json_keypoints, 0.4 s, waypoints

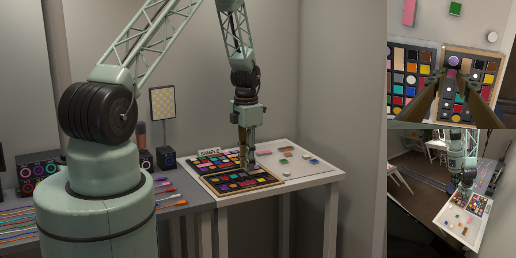R 652 453 40, 0 0 -100, 0 -100 0, 32. Base. Camera -183 -1168 795, 34 88 -32, 93 -37 -4
{"arm": {"points": [651.8, 453.0, 160.3, 652.0, 478.5, 40.2, 651.8, 426.6, 40.4]}, "base": [0.0, 0.0, 0.000]}

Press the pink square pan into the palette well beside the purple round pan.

{"arm": {"points": [651.7, 452.8, 164.1, 652.0, 470.5, 44.1, 651.9, 434.6, 44.2]}, "base": [0.0, -0.1, 0.000]}
